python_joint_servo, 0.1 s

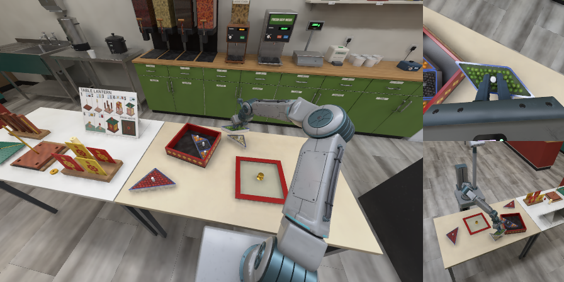R joints 23 55 52 83 -48 36 7, 736 133 979, 40 26 -88, 53 -85 -1, 12. Torso joints 551. Base. Camera 4 164 1565, 70 12 -71, 17 -99 0
arm.servo_j([0.401, 0.951, 0.904, 1.450, -0.841, 0.636, 0.122])
arm.gripper.move(0.012)
torso.move(0.551)
base.move(0.000, 0.000, 0.000)

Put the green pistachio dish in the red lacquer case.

arm.servo_j([0.221, 0.915, 0.788, 1.421, -0.889, 0.632, 0.420])
arm.gripper.move(0.000)
